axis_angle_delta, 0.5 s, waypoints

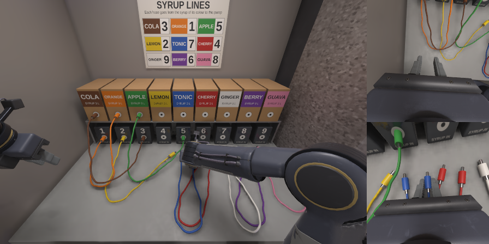R 544 -47 16, 64 -7 -76, -10 -100 0, 17. L 342 387 217, 43 0 -90, 0 -100 0, 30. Base. Head 0 31. Camera 62 1 514, 86 0 -52, 0 -100 0

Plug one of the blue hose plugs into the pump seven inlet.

right position: 1.0 -2.6 3.5; rotation: 0.52 0.02 0.85 0.9; gripper: 0.0
left position: 0.0 0.0 0.0
head: -0.1 0.1
